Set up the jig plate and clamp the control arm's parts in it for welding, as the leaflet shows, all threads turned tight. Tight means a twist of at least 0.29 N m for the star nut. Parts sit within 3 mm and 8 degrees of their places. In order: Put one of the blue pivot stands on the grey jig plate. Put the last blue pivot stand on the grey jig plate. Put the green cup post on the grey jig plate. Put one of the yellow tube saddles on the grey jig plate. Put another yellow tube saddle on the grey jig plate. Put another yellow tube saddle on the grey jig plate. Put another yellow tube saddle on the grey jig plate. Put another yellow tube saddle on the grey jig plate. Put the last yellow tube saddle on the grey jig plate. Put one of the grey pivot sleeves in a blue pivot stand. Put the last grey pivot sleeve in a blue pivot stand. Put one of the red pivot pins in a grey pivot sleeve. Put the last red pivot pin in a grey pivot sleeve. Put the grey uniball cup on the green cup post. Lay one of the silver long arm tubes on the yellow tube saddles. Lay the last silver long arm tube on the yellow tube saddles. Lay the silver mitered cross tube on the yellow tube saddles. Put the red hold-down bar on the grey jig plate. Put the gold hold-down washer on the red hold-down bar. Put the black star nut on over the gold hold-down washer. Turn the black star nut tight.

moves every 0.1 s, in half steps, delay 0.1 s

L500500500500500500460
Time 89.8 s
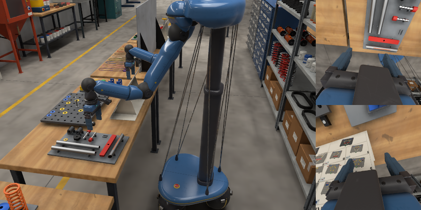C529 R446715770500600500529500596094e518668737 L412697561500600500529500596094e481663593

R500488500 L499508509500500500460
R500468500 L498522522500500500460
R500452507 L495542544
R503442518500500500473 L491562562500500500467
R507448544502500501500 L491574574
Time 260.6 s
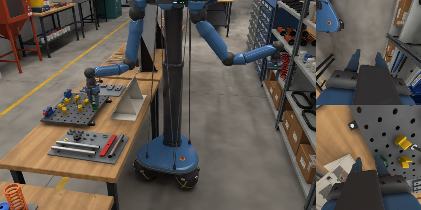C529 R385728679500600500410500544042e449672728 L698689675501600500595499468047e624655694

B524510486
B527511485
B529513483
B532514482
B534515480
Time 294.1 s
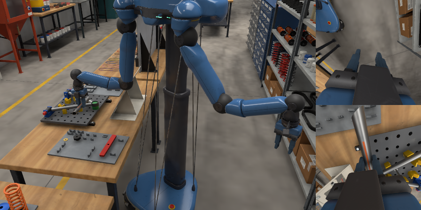C529 R368720657500600500402500522025e446674648 L635689486501600499571499430047e576655535

R427474580
R429474581
R430474579
R430474579500498500500
R430474579
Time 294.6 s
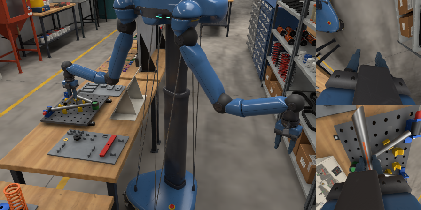C529 R348714679501600500402501522025e424668657 L635689486501600499571499430047e576655535

R430474579
R428474578501500503500
R431474578
R438476570
R447478559
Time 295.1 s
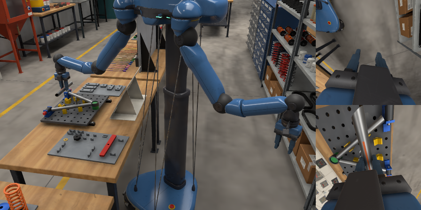C529 R329708701501600500402501521025e402653670 L635689486501600499571499430047e576655535

R463484539
R481488521
R493494508
hold
hold
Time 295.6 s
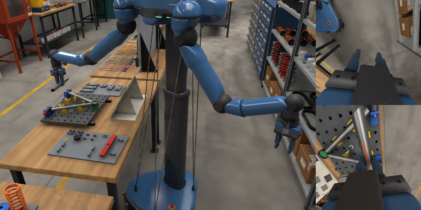C529 R320705711500600500402500521025e393641677 L635689486501600499571499430047e576655535

hold
hold
R500506500e498506499 L500508500e500508500
R500518500e498520499 L500522500e500522500
R501532498e500534500 L500536500e500536500
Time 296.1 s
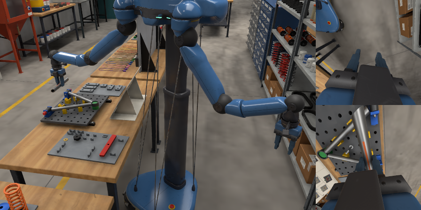C529 R320706711500600500402500521025e393642677 L635690486501600499571499430047e576656535

R501544498e500540500 L503546499e499542502
R501550498e498540499 L503552499e499542502
R500542500e500538500 L500546500e499542502
R500534500e500538500 L500538500e500540500
R500534500e500538500 L501536498e500538500
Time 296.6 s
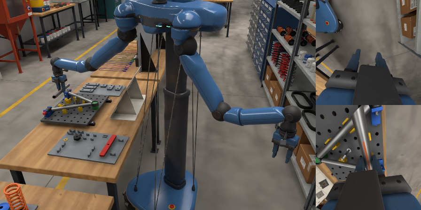C529 R320719711500600500402500521025e392652677 L635703486501600499571499430047e576667536

R500534500e500538500 L503536499e501538498
R500534500e500540500 L502538501e500540500
R500534500e500540500 L500540500e500540500
R502536501e500540500 L500540500e500540500
R502532501e500540500 L501534498e501538498
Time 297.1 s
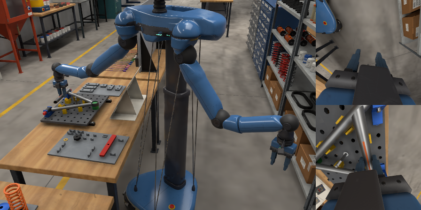C529 R320729711500600500402500521025e392663677 L635713486501600499571499430047e576677536

R500518500e500536500 L500520500e504532498
hold
hold
hold
hold
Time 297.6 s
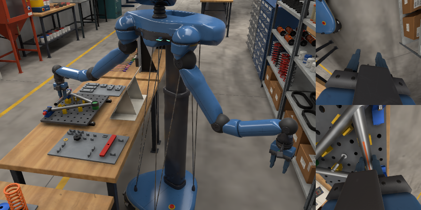C529 R320733711500600500402500521025e392670677 L635717486501600499571498430047e576684535

hold
R503500499
R503504499500498500500
R503508502
R503508502
R503508502
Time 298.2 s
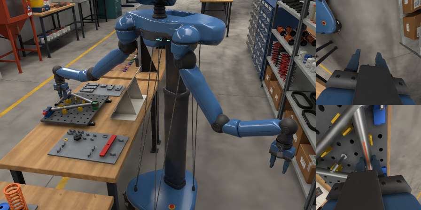C529 R320734711500600500402500520025e393670677 L635717486501600499571499430047e576684535

R502508501
R500508500
R500508500
R500508500
R500508500
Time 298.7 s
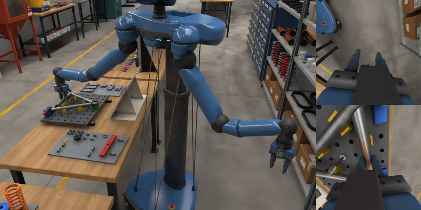C529 R321737711500600500402500520025e393670677 L635717486501600499571499430047e576684535

R500508500 L503500499
R501508498
R500508500
R500510500500500500518
hold
